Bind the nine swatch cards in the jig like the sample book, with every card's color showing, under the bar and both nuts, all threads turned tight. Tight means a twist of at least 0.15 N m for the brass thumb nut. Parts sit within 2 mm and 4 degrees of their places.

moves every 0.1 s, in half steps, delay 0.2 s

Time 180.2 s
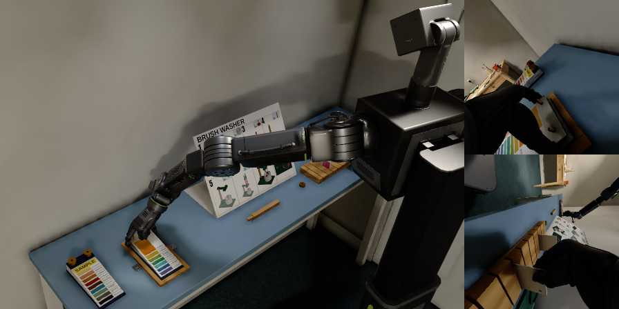C535 R642767657451571551428500431000t513533605i520544605m506544606r491535547l482536543e714696600 L449778525500600501574499568081t513511603i520410604m505410605r491466551l482467547e507680506

Lr500500502
Rt502511496m498493497r500501499
hold
hold
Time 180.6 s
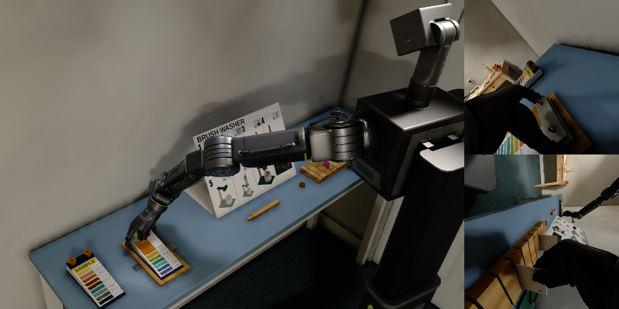C535 R642767657451571551428500431000t513533605i520544605m506544606r491535547l482536543e714696600 L449778525500600501574499568081t513511603i520411604m505410605r492466555l482467549e507680506

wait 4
L504498498
hold
hold
L502498497
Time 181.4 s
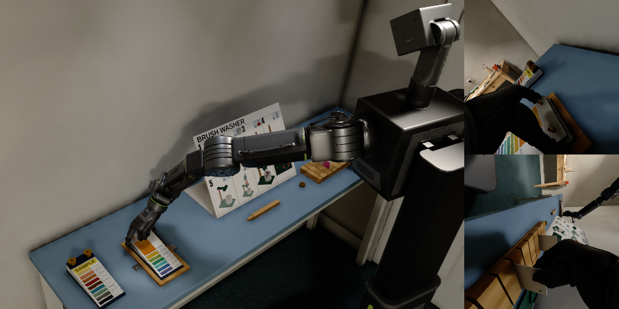C535 R642767657451571551428500431000t513533605i520544605m505544606r491536547l482536543e714696600 L449778525500600501574499568081t513510603i520411604m505410605r492466555l482467550e507680506

Lt500498501i500503501m500503500
Lt500492501i500508501m500508500
Lt500494501i500507501m500501500
Lt500494502i500502501m500502500r500500499l501500499
Lt500494502r500500497l501500498
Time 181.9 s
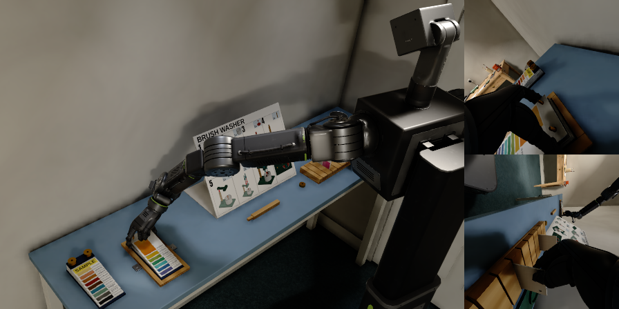C535 R642767657451571551428500431000t513533605i520544605m505544606r491536547l482536543e714696600 L449778524500600501574499568081t513509604i520414605m505414606r492466555l482467550e507679505

L501498498t500494502i499502501m500503500
Li499505501l500500498
Lt500496501r500500498l500500498
Lt500495501r500500498
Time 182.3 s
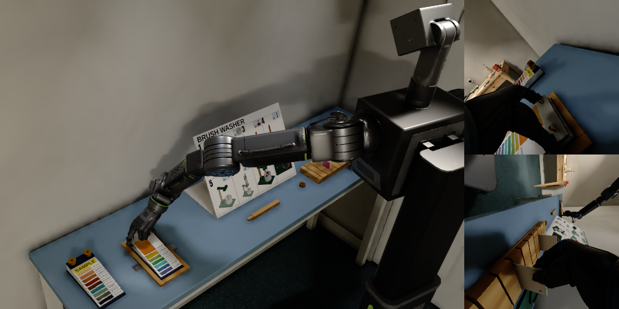C535 R642767657451571551428500431000t513533605i520544605m505544606r491536547l482536543e714696600 L450777525500600501574499568079t513506604i520413605m505415606r492466553l482467548e507679505

Li500503501l500499498
Lt501494501i500504501m500502500r500499498
hold
hold
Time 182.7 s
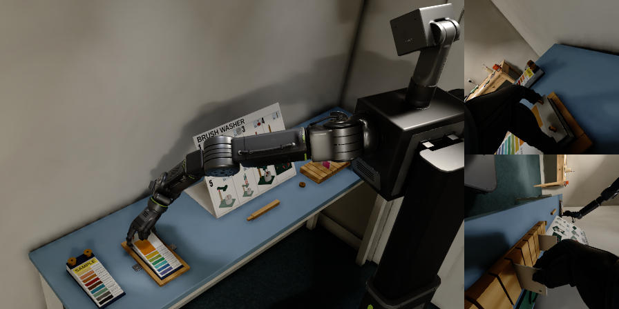C535 R642767657451571551428500431000t513533605i520544605m505544606r491536547l482536543e714696600 L449777524500600501574499568078t512506604i520415605m505416606r492466551l482467546e507679505

hold
Rt501511496 L502498501
hold
L502498504
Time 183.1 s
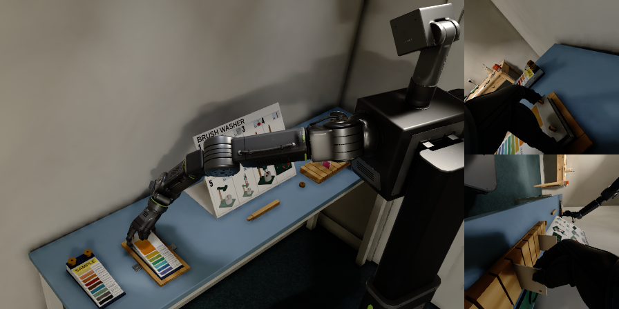C535 R642767657451571551428500431000t513533605i520544605m505544606r491536547l482536543e714696600 L449777524500600501574499568077t513506604i520415605m505417605r492465550l482466545e507679505

L502498501
L502498497
L502498491
hold
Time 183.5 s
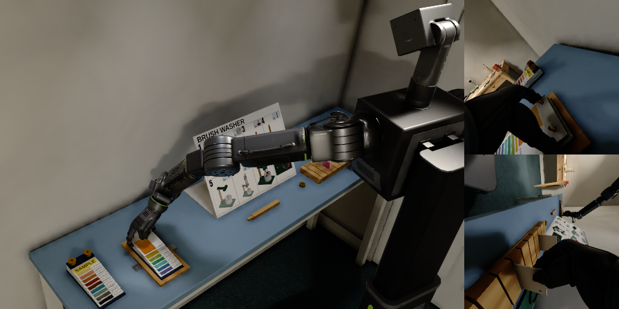C535 R642767657451571551428500431000t513533605i520544605m505544606r491536547l482536543e714696600 L449777525500600501574499568077t513506604i520415605m505417605r492465550l482466545e507679505

hold
L501498498
L502500501t499495501
hold
hold
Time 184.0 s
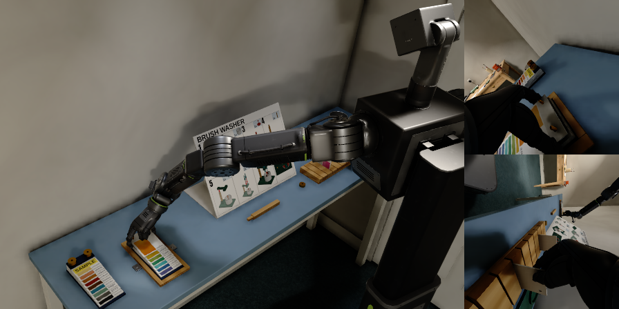C535 R642767657451571551428500431000t513533605i520544605m505544606r491536547l482536543e714696600 L449777524500600501574499568077t513506604i520415605m505417605r492465550l482466545e507679505

hold
L503498500500498500500
hold
L502498501
hold
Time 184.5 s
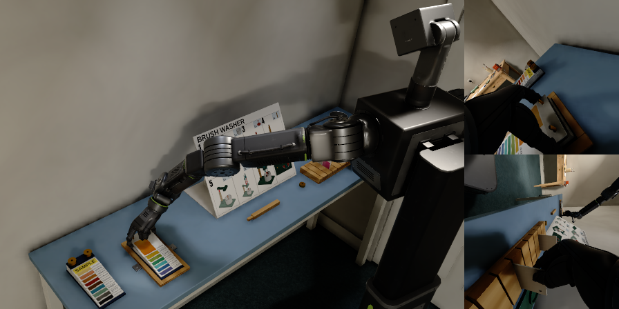C535 R642767657451571551428500431000t513533605i520544605m505544606r491536547l482536543e714696600 L450778524500600501573499568077t512506604i520415605m505417605r492465550l482466545e507679505

hold
hold
Lt501497501i500502501m500501500
Lt501500500i500501500m501500500
Lt500501500i500499500m500499500
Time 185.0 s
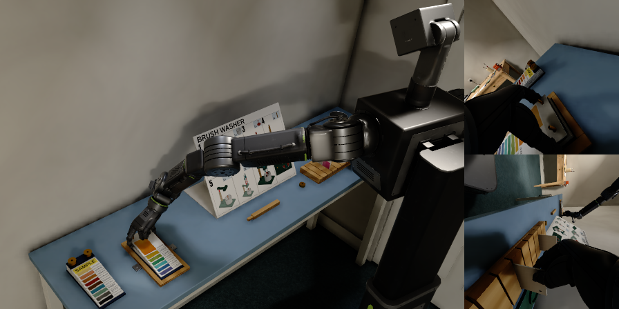C535 R642767657451571551428500431000t513533605i520544605m505544606r491536547l482536543e714696600 L449777525500600501573499568077t512506604i520415605m505417605r492465550l482466545e507680505

Lt500502500m500498500
Lt500501500i500498499m500497500
Lt500502499i500497499m500496500
Lt500502499m500496500
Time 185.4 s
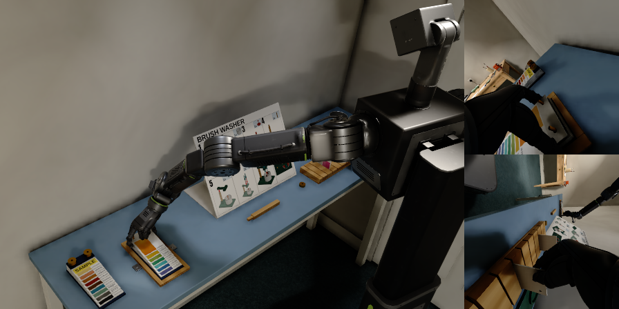C535 R642767657451571551428500431000t513533605i520544605m505544606r491536547l482536543e714696600 L449777525500600501573499568081t512508604i520413605m506416605r492465550l482466545e507680505

Li500497499
Lr500500501l500500501
Li499500500r500500502l500500502
Li500501500r500500503l500500503
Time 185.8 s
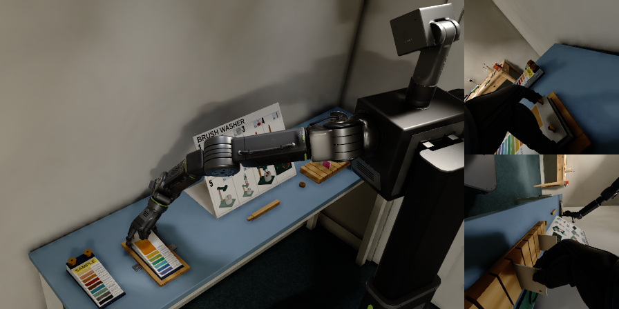C535 R642767657451571551428500431000t513533605i520544605m505544606r491536547l482536543e714696600 L450778525500600501573499568081t512510603i520411604m506411605r492465550l482466545e507680506

Lt501500500r500500503
hold
Li500499500r500500502l500500501
Rt500510497i498497499m500493496 Ll500500501
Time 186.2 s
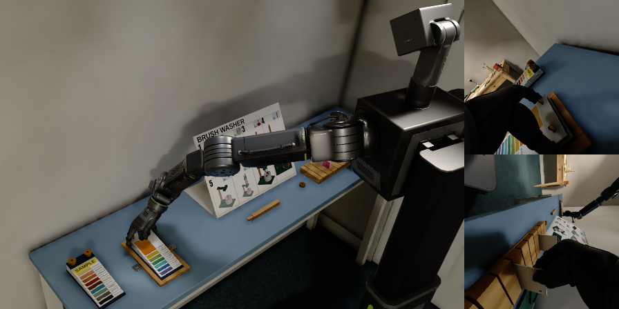C535 R642767657451571551428500431000t513533605i520544605m505544606r491536547l482536543e714696600 L450778525500600501573499568081t513510603i520411604m506411605r492465553l482466548e507680506

hold
Lr500501501
hold
Lr500501501l501501501
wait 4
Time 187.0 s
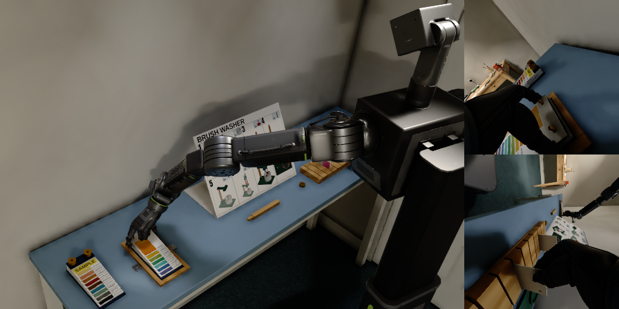C535 R642767657451571551428500431000t512533605i519544605m506544606r491536547l482536543e714696600 L449778525500600501573499568081t513510603i520411604m506411605r492466555l482467550e507680505

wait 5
L500496497
L500496497498502499500
Lt500492502i500503501m500502500
Rt501511496i500498499 Lt500489502i500508501m500508500
L502498497i500511501m500511500
Lt500493501i500500501m500501500r500500499
Lt500492501r500500498l500500498
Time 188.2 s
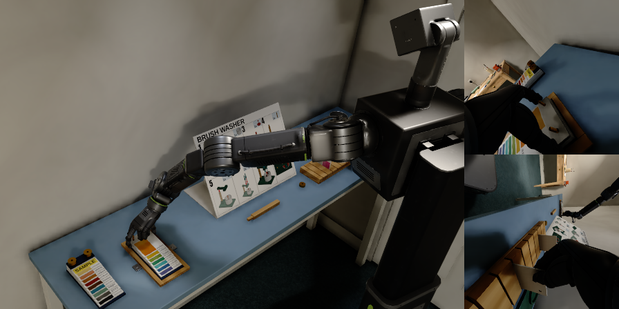C535 R642767657451571551428500431000t512533605i519544605m506544606r491536547l482536543e714696600 L449777525501600500574499568079t513505604i520414605m506413605r492466555l482467550e507680506

Lt500490501i500499501m499500500r500500497
Li500503501m500504500
Lt500493500r500500498l500500498
Lt500493500m500503500r500500498
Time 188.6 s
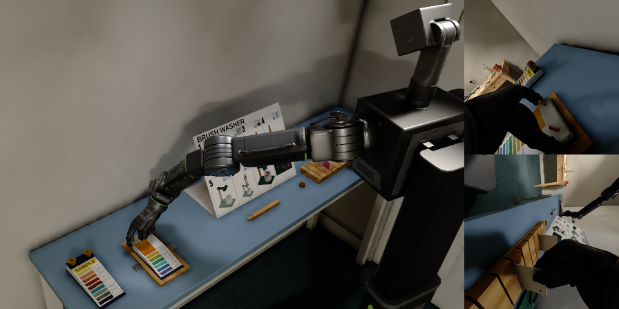C535 R642767657451571551428500431000t512533605i519544605m506544606r491536547l482536543e714696600 L450777525501600500574499568075t513502605i520414605m505415605r492466554l482467548e507679505

Lt500493500l500500498
Lt500494500i500504500m500503500r500499498l500499498
Lt500494500m500504500
Lt500493500i500504500
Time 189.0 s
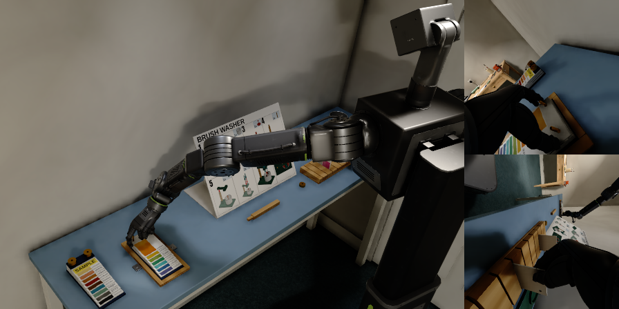C535 R642767657451571551428500431000t512533605i519544605m506544606r491536547l482536543e714696600 L449777524501600500574499568068t513497604i520416606m505417605r492467551l482467546e507679505

Li500504500m500504500r500499499
hold
Lt500495500m500503500
Lt500496500i500502500m500502500r500500501l500500501
Lt500497500r500500502
Li500501501m500501501r500501502l500501502
Lt500498501r500501502
L504502498r500501502l501501502
L506502499t500498500i500501500
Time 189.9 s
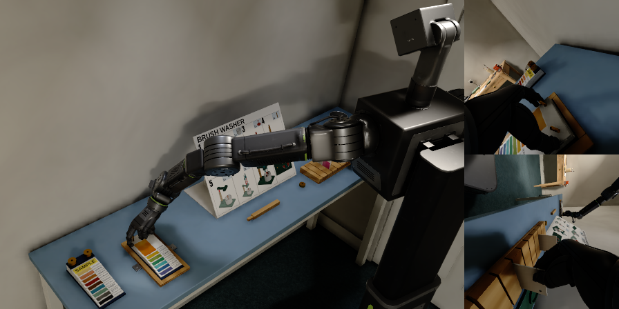C535 R642767657451571551428500431000t512533605i519544605m506544606r491536547l482536543e714696600 L449777524501600500574500568066t513497604i520418605m505419605r492466551l482467546e507679505

Lt500497500i500503500m500503500
L501502498t500496500r500499499l500499499
L497502500t500494500r500499498
L496502499
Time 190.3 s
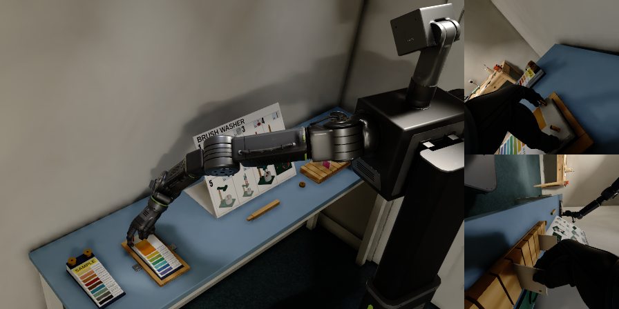C535 R642767657451571551428500431000t512533605i519544605m506544606r491536547l482536543e714696600 L450777524501600500574500568065t513496605i520419605m506419605r492466553l482467548e507679505

Lt500495500i500501500m500501500l500500499
Lt500496500
L501502498t501497500
Li500499500r500500501l500500501
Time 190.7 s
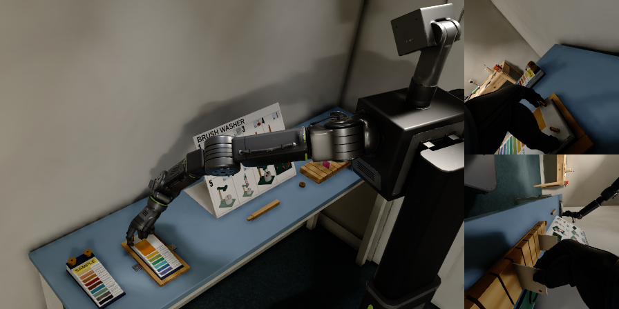C535 R642767657451571551428500431000t512533605i519545605m506544606r491536547l482536543e714696600 L449777524501600500574500568064t512497604i520420605m505420605r492465551l482466546e507679505

Lt501498500m500499500
Lr500501502l500500502
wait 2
L502504497
L502504497502500501500r500500501
L502506497l500501501
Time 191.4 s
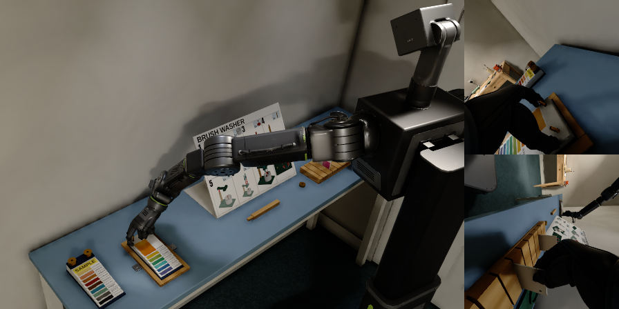C535 R642767657451571551428500431000t512533605i519545605m506544606r491536547l482536543e714696600 L449777525501600500574500568065t512497604i520419605m505420605r492466553l482466548e507679505

L501508498
hold
L501508498
hold
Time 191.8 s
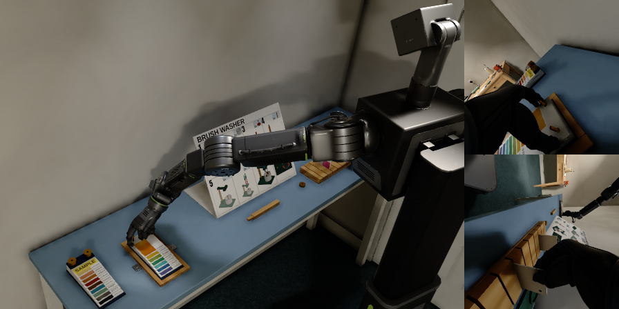C535 R642767657451571551428500431000t512533605i519545605m506544606r491536547l482536543e714696600 L449777524500600500574500568065t512497604i520419605m505420605r492466554l482467549e507679505

hold
L498500499500500500500
hold
Lt500499500i500502500m500501500
L500502497t500498500
Li500501500
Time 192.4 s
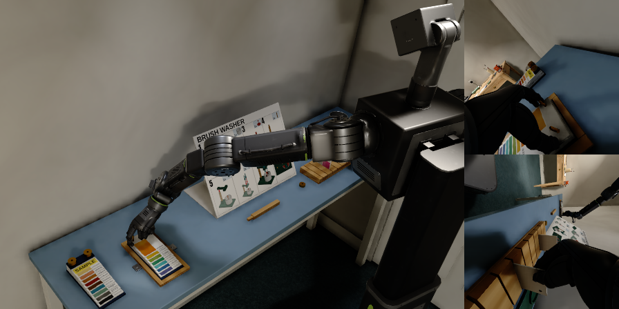C535 R642767657451571551428500431000t512533605i519544605m506544606r491536547l482536543e714696600 L449777525500600500574500568065t512497604i520419605m505420605r492466554l482467549e507679505

L501498498
Lm500500501
hold
L501500498
hold
Lt501501501i500498500m500498500
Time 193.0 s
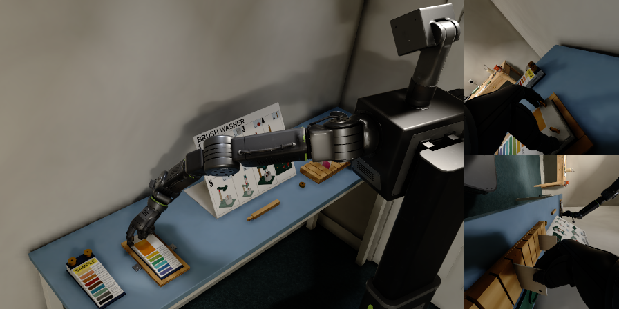C535 R642767657451571551428500431000t512533605i519544605m506544606r491536547l482536543e714696600 L449776525500600500574500568064t512497604i520420605m505420605r492466554l482467549e507679505

Lt501508501i500494500m500494500r500500501
Lt501513499i500494500m500491500l501500501
Lt501513498i500494499m500492500
Lt500511497i500496499
Lt500505499
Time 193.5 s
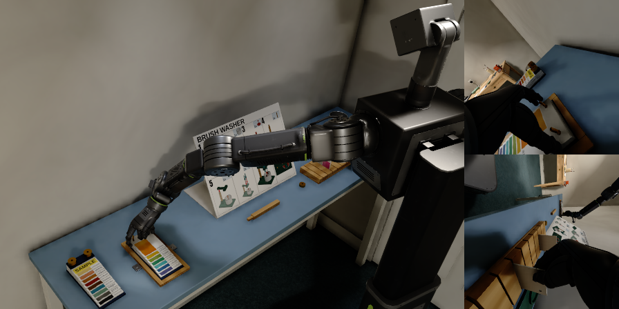C535 R642767657451571551428500431000t512533605i519544605m506544606r491536547l482536543e714696600 L449777524500600500574500568075t513502605i520414605m505415606r492466555l482467549e507679505

Lt500501500
hold
Rt502511496i500498500m499492496
hold
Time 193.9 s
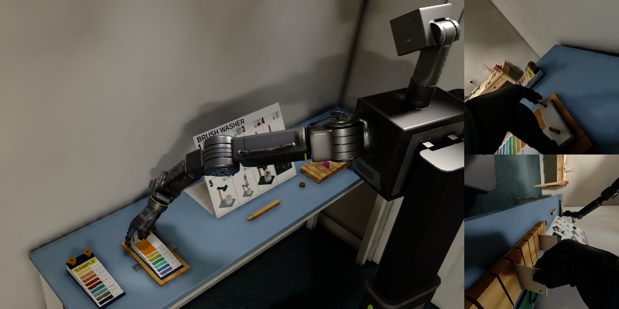C535 R642767657451571551428500431000t512533605i519544605m506544606r491536547l482536543e714696600 L449777525500600500574500568081t513512603i520410604m505411605r492466555l483467550e507679505

hold
R501494498 L504492498
R501486498 L504482498501500498500
R501466498 L510458500504500498500
R501444498502500501500 L519436502508498496500
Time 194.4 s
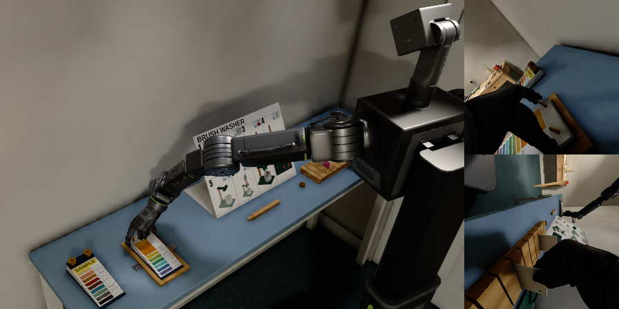C535 R642767657451571551428500431000t513533605i520544606m505544606r491536547l482536543e714696600 L449777525500600500574500568081t513511603i520410604m505411605r492466555l483467550e507679505

R502418497 L542422507516496492500
R501398496 L569422514525496484500
R494384491500498503500 L601434525537496478500
R483382480496494505500t500511496i499496498 L625446533547494470500
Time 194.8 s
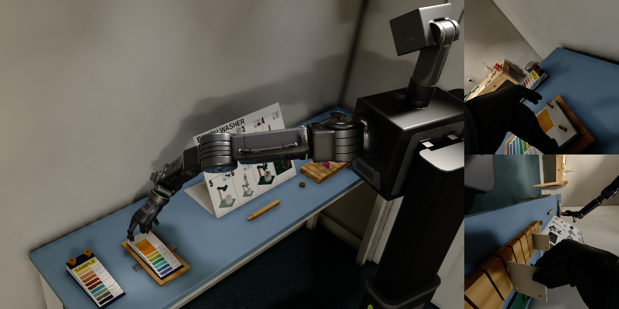C535 R642759657451571551428500431000t513534605i520546606m505543606r491536547l482536543e718691600 L452768525502600504573496568081t513511603i520410604m505411605r492466555l483467550e505671497

R463390462494490511500 L643456539554492465500
R443404443491486516500 L649460541557492463500
R423418423488482519500 L651462542557492463500
R407428408486480522500 L651460545556492465500
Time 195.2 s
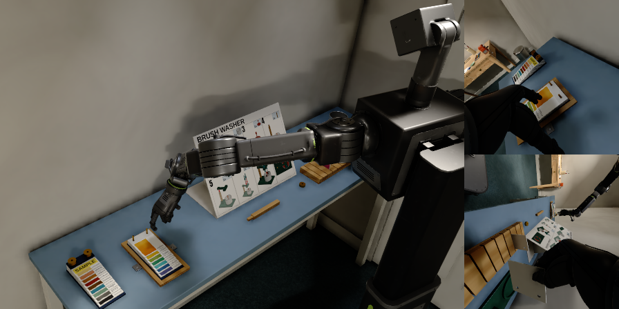C535 R639740654449570549429498429000t513534605i520546606m505543606r491536547l482536543e724681601 L471758531515595528568470566081t513511603i520410604m505411605r492466555l483467550e506663480

R398434399484478525500 L644454555554494465500
R393438395485476526500 L634448565550494467500
R391442399485476526500 L619438581544494471500
R387448401486478525500 L607430595540494473500
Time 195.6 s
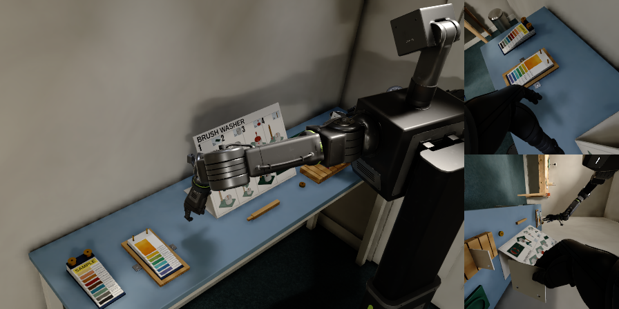C535 R627728642438568540436487424000t513534605i520546606m505543606r491536547l482536543e723680601 L493752539528580554558441556081t513511603i520410604m505411605r492466555l483467550e510660467

R380460403486480522500 L599424604538496476500
R372470407487482520500 L594420608538496476500
R365482410490484517500t499510496m499494496 L593420609537496478500
R359488412491486516500 L591420608537496478500e478502556
